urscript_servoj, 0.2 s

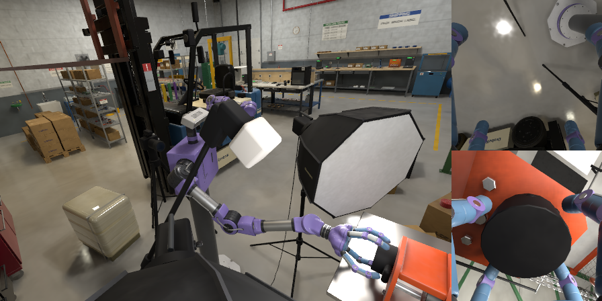R joints 47 7 61 -41 -33 75, 959 -453 1172, 90 -45 0, -11 -23 97, 131, tips 0 -75 179, 75 0 179, 0 75 179, -75 0 179. L joints 24 128 132 -79 104 -91, 329 363 1266, 0 0 -100, 0 -100 0, 195, tips 0 110 179, 110 0 179, 0 -110 179, -110 0 179. Camera 614 -1133 1924, -29 86 -42, 96 28 -9
servoj([0.8117, 0.1280, 1.0565, -0.7165, -0.5707, 1.3016]) # right
rq_move(84) # right
set_thumb([0.000, -0.075, 0.179]) # right
set_index([0.075, 0.000, 0.179]) # right
set_middle([0.000, 0.075, 0.179]) # right
set_ring([-0.075, 0.000, 0.179]) # right
servoj([0.4169, 2.2261, 2.2999, -1.3835, 1.8141, -1.5822]) # left
rq_move(0) # left
set_thumb([0.000, 0.110, 0.179]) # left
set_index([0.110, 0.000, 0.179]) # left
set_middle([0.000, -0.110, 0.179]) # left
set_ring([-0.110, 0.000, 0.179]) # left

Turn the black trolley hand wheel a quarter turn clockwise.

servoj([0.8113, 0.1276, 1.0567, -0.7184, -0.5705, 1.3040]) # right
rq_move(97) # right
set_thumb([0.000, -0.067, 0.179]) # right
set_index([0.068, 0.000, 0.179]) # right
set_middle([0.000, 0.068, 0.179]) # right
set_ring([-0.068, 0.000, 0.179]) # right
servoj([0.4176, 2.2246, 2.2998, -1.3844, 1.8155, -1.5821]) # left
